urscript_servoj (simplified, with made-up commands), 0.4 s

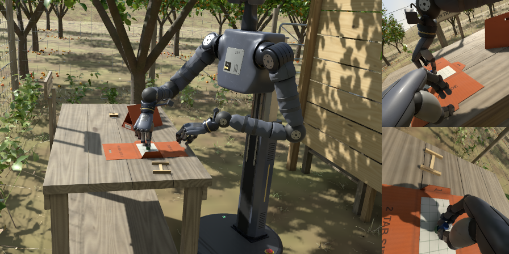R joints 30 28 -47 98 43 -68 1, 494 -80 31, -12 -4 -99, 70 71 -11, 3, tips 14 36 124, 23 53 125, 6 53 123, -10 43 56, -22 42 51. L joints -19 15 -38 121 2 -38 17, 331 -39 36, 16 -43 -89, -85 39 -35, 18, tips 15 -30 125, 24 -63 125, 6 -63 125, -10 -40 66, -21 -39 60. Torso joints 756. Base. Camera 1237 1400 616, -52 -80 -29, -85 53 7
right: servoj([0.5195, 0.4920, -0.8201, 1.7128, 0.7580, -1.1848, 0.0166])
right: rq_move(248)
right: set_thumb([0.014, 0.036, 0.124])
right: set_index([0.023, 0.053, 0.125])
right: set_middle([0.006, 0.053, 0.123])
right: set_ring([-0.010, 0.043, 0.056])
right: set_little([-0.022, 0.042, 0.051])
left: servoj([-0.3250, 0.2572, -0.6612, 2.1200, 0.0394, -0.6636, 0.3026])
left: rq_move(207)
left: set_thumb([0.015, -0.030, 0.125])
left: set_index([0.024, -0.063, 0.125])
left: set_middle([0.006, -0.063, 0.125])
left: set_ring([-0.010, -0.040, 0.066])
left: set_little([-0.021, -0.039, 0.060])
set_torso([0.756])
set_base([0.000, 0.000, 0.0000])

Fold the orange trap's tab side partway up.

right: servoj([0.5147, 0.4901, -0.8237, 1.6964, 0.7600, -1.1797, 0.0114])
right: rq_move(255)
right: set_thumb([0.019, 0.050, 0.119])
right: set_index([0.021, 0.047, 0.122])
right: set_middle([0.006, 0.056, 0.126])
right: set_ring([-0.010, 0.042, 0.057])
left: servoj([-0.3180, 0.2591, -0.6629, 2.0656, 0.0522, -0.6098, 0.3024])
left: rq_move(205)
left: set_middle([0.006, -0.064, 0.125])
set_base([0.000, 0.000, -0.0005])
